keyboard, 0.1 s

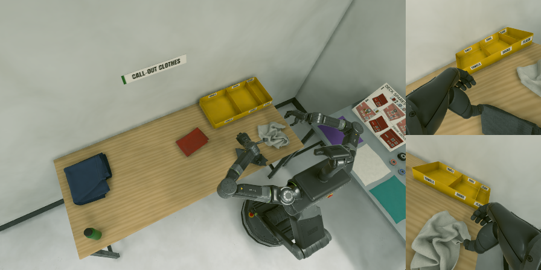R 679 1547 944, -27 96 -3, -45 -10 89, 51, tips 15 14 124, 21 80 125, 4 80 125, -13 80 122, -27 82 109. L 354 1548 776, 18 96 21, 45 11 -88, 51, tips 15 -14 124, 21 -80 125, 4 -80 125, -13 -80 122, -28 -83 109. Base. Camera 1736, 3 88 47, 100 -4 0

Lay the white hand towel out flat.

B -6 -22 -0.1
